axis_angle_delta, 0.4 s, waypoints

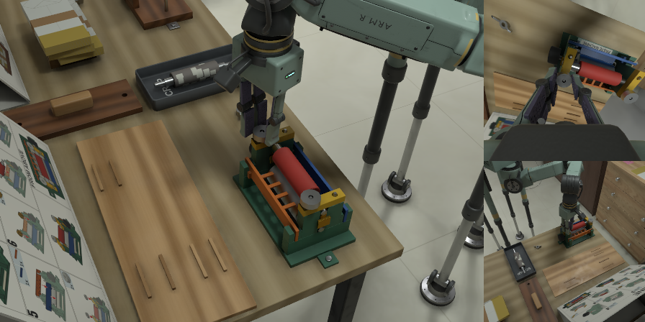R 691 -72 902, 0 0 -100, 11 99 0, 25. Camera 1224 328 1514, -54 -44 -72, -65 76 2

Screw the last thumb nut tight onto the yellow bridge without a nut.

position: 0.0 -0.1 0.0; rotation: 0.00 0.00 -1.00 50.9; gripper: 2.0
